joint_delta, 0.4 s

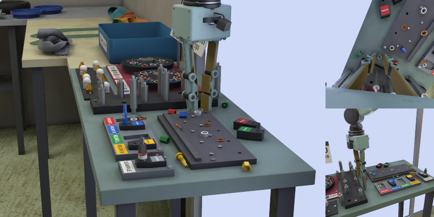R joints 37 57 62 0 61 -57, 836 -595 825, 0 1 -100, -35 94 1, 29. Torso joints 18. Camera -410 -229 1208, 93 -20 -29, -21 -98 0

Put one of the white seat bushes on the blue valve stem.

R500501502500497500483
